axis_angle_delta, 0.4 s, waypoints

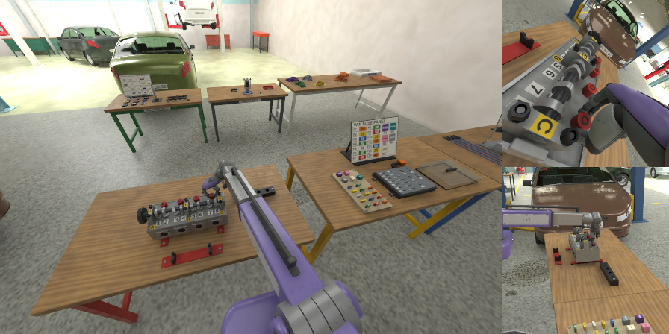R 691 220 136, 2 -2 -100, 13 99 -2, 23, tips 15 26 121, 24 64 123, 7 64 122, -8 28 65, -17 31 57. Base. Camera 35 150 905, 72 -18 -66, -25 -97 0

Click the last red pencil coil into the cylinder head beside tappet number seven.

position: 0.0 -0.1 0.3; rotation: -0.66 0.68 0.30 0.4; gripper: 0.8; thumb: 0.4 3.5 -1.6; index: -0.3 -1.9 -0.6; middle: -0.2 -1.9 -0.8; ring: 0.0 0.0 -0.2; little: 0.0 0.0 0.1
base: 0.0 0.0 0.0
